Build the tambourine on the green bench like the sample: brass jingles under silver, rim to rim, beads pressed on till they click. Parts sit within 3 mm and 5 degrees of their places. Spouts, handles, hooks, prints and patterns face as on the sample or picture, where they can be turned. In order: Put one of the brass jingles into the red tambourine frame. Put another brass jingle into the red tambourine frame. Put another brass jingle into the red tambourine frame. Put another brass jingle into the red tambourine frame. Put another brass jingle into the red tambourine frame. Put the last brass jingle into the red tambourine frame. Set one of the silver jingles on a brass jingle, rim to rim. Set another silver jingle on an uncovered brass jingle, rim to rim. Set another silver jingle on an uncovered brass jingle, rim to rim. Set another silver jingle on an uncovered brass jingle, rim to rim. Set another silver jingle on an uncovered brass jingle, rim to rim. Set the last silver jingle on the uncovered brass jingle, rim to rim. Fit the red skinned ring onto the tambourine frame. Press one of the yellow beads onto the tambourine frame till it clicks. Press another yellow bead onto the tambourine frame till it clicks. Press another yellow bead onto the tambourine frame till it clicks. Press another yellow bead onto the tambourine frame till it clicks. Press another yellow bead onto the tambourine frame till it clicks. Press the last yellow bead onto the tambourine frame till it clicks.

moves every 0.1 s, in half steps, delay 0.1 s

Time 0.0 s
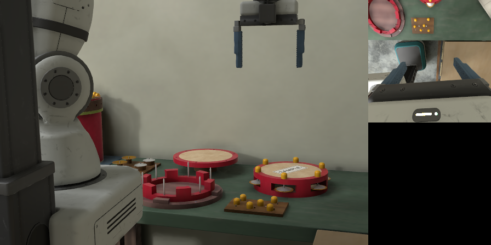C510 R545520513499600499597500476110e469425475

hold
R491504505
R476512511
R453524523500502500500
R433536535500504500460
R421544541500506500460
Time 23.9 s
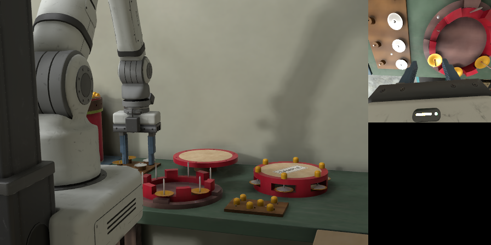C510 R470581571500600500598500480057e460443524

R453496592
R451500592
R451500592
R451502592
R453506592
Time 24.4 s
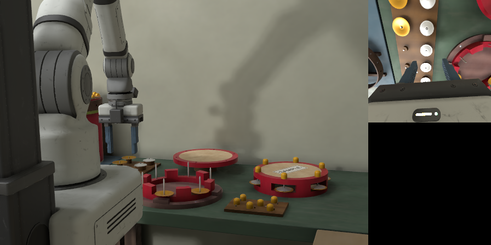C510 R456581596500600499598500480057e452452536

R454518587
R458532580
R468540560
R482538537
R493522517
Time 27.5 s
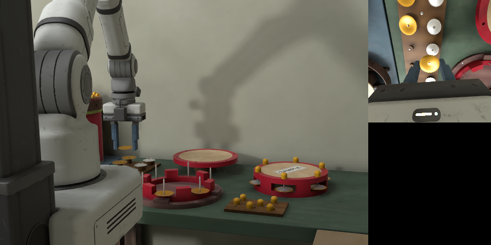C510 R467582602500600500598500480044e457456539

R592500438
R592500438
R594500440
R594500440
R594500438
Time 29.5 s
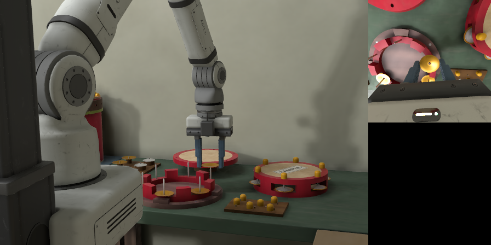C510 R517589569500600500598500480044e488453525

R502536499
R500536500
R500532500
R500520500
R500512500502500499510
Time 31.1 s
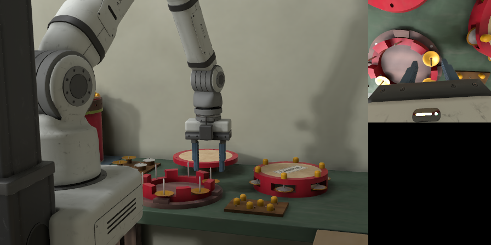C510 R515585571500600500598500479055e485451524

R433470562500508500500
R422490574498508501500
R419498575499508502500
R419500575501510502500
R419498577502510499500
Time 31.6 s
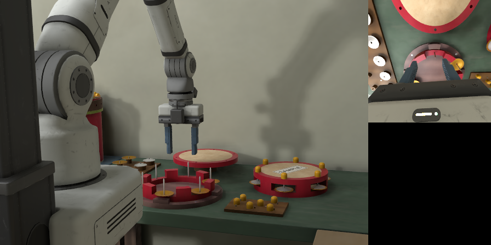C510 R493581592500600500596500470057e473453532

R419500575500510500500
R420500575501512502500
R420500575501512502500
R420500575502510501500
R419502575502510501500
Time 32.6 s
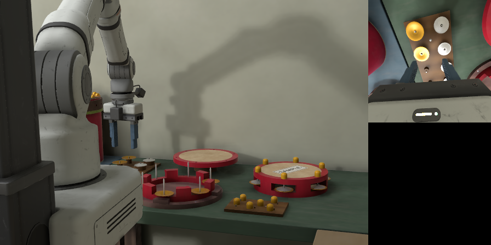C510 R453588629500600499589499454057e451474553

R486524515502502499500
hold
hold
hold
R500500500
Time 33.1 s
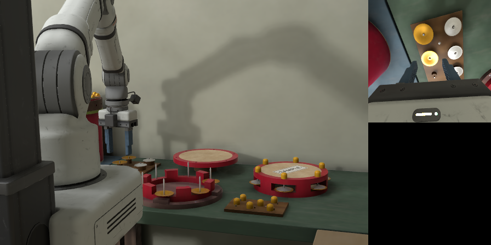C510 R452590630500600500589500454057e450478554

hold
R499506498
R501516498
R501526498
R500532500
R500528500
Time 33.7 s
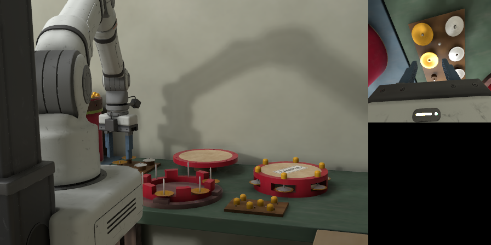C510 R452595630500600500589500454057e450481556

R500520500
R499510498
hold
hold
R500498500500500500484
hold
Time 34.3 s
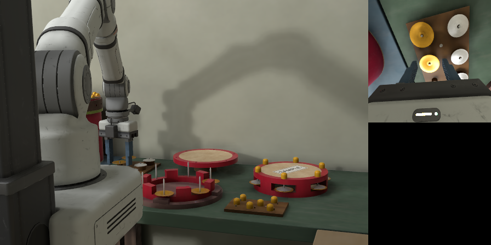C510 R452598630500600500589500454057e450482556

hold
hold
hold
R500500500
R500496500500500500496
R500480500
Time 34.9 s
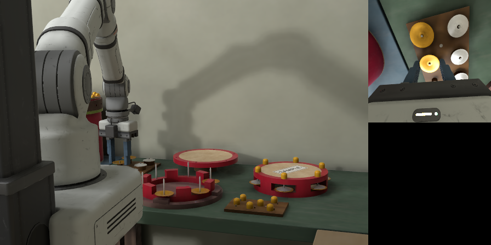C510 R452597630500600500589500454044e450482556

R503460497
R511436482
R521426466
R534442441
R549470420
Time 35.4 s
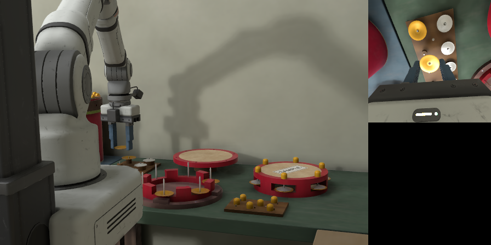C510 R457583621500600500589500454044e452468549

R556490411
R556496410
R555498408
R557500407
R558502409
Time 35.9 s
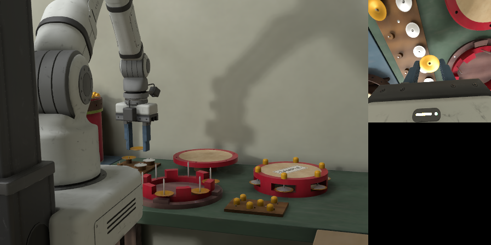C510 R471582598500600500589500454044e461454537

R553502415
R543506430
R532510448
R516508472
hold
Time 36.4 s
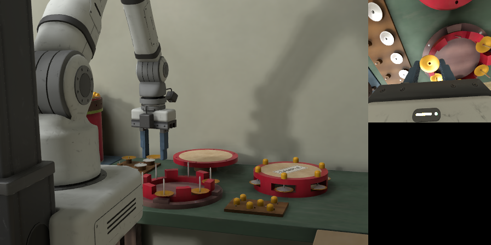C510 R482584582500600500589500454044e467449530

hold
hold
R500506500
R500514500
R500522500
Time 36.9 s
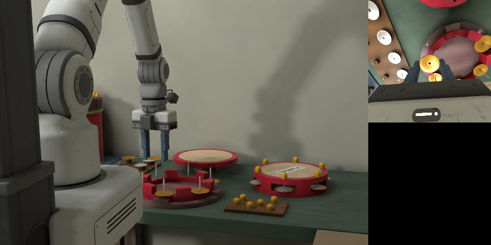C510 R482586582500600500589500454044e467450531

R500526500
R500532500
R500536500
R499536498
R500530500
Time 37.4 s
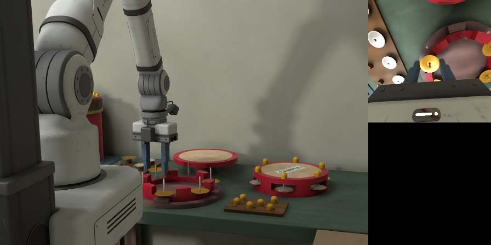C510 R482595582500600500589500454044e469455536

R500522500
R500512500500500500510
hold
hold
hold
hold
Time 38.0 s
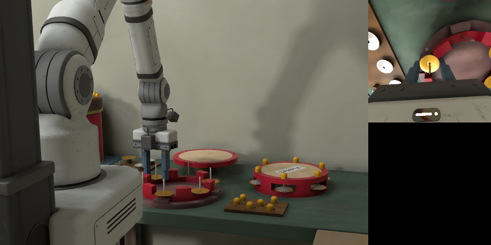C510 R482597582500600500589500454044e469457538

hold
R500500500
hold
hold
hold
R500478500
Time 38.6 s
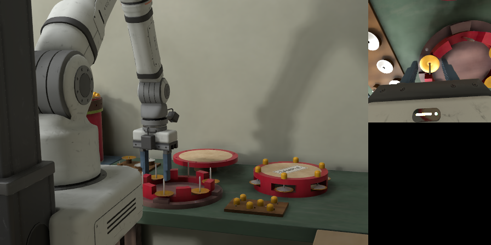C510 R482597582500600500589500454054e469457538

R501456502
R495434512500502500500
R486428529500506500503
R475446562500512500500
R467472590500518500500
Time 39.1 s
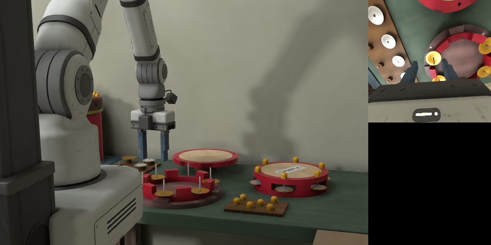C510 R478581592500600500586500448057e465451533

R461492604500520500500
R459498605500522500500
R458500603501524502500
R459500605502524501500
R460502607502524499500
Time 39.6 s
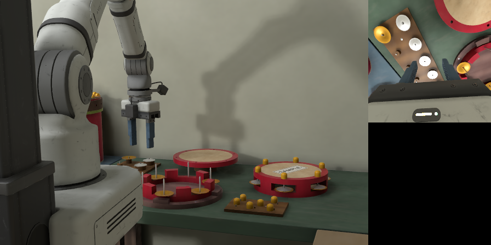C510 R467581620500600500572500431057e458464545

R459504605500524500500
R460518600501522502500
R464530593502520501500
R472540571502514499500
R483540547502508499500
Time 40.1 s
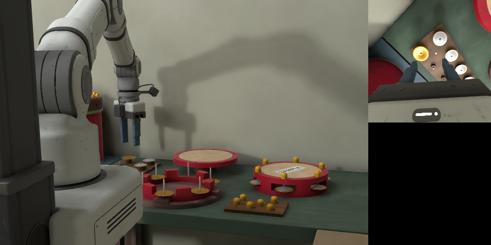C510 R458587642500600499560499420057e453488559

R492526521502504501500
hold
R500498500
hold
R502502499
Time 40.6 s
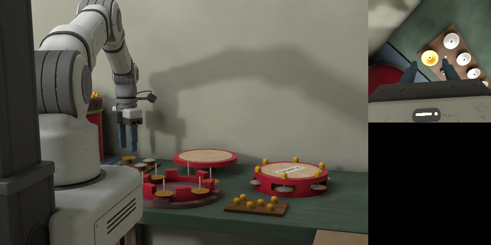C510 R457590645500600500558500419057e453493560

R502510499
R504520499
R502530499
R500530500
R500524500
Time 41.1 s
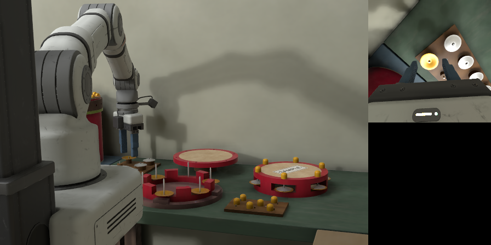C510 R457597645500600500558500419057e453497561

R500514500
hold
R500500500
R500500500500500500484
hold
hold
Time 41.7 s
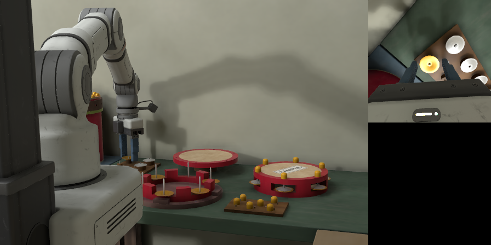C510 R457598645500600500558500419050e453498562

hold
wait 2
R500496500500500500495
R500480500
R501462498
R509438487500506500500
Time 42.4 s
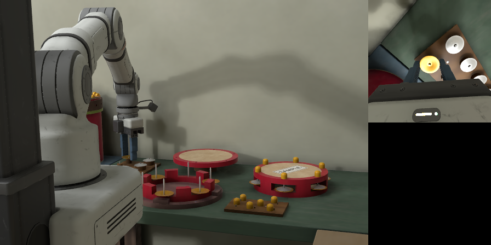C510 R457596645500600500558500419045e453495561

R521428473500510500500
R539440450500514500500
R552466432498518501500
R560486423498522501500
R561496419500524500500
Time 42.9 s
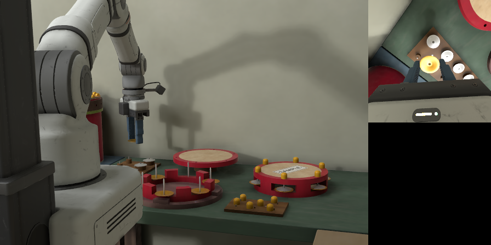C510 R468582631500600500546500411045e459475552

R563498418499524498500
R563498418498524499500
R561500419498524501500
R561500419500524500500
R563500418500524500500
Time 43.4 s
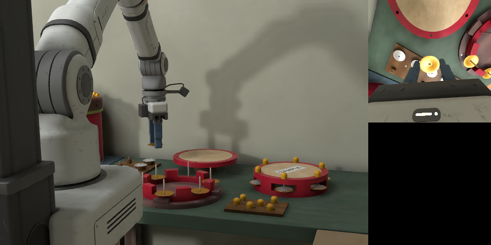C510 R483582611500600500526500404045e468461541

R563500420500524500500
R563500420498522501500
R560502423498518499500
R548508437499512498500
R533510456500508500500
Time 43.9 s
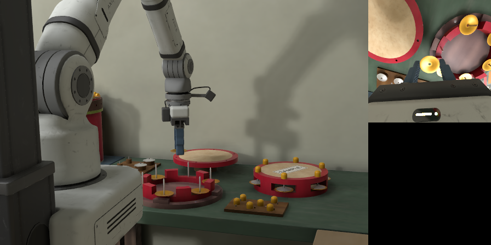C510 R500582590500600500507500400045e477454532

R516506478
hold
R500500500499500498500
R500500500
hold
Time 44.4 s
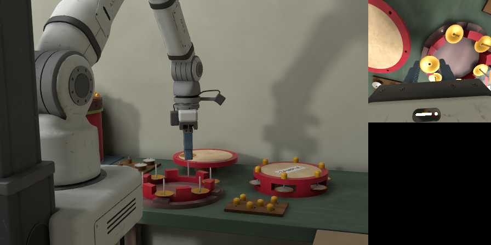C510 R503584586500600500505500400045e478454531

hold
R502504499
R504512499
R501522498
R499528498
R500532500
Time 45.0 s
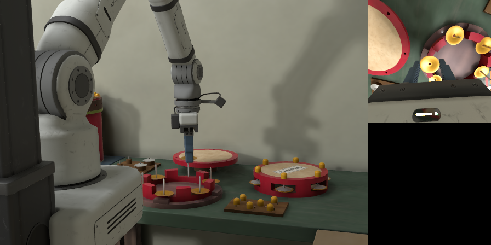C510 R504588586500600500505500400045e479456533

R501536502
R500536500
R500530500
R499520498
R500512500500500500510
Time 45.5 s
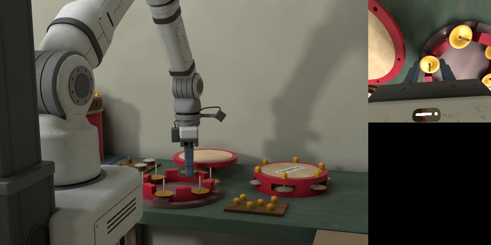C510 R504596586500600500505500400045e481461537

hold
hold
hold
hold
hold
R499482498
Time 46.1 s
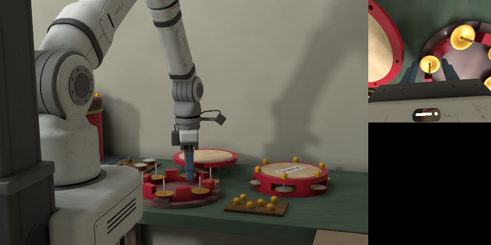C510 R504597586500600500505500400055e481462537

R499460498
R491438497500498500500
R477430492500494500494
R449444482500486500500
R422466470500480500500
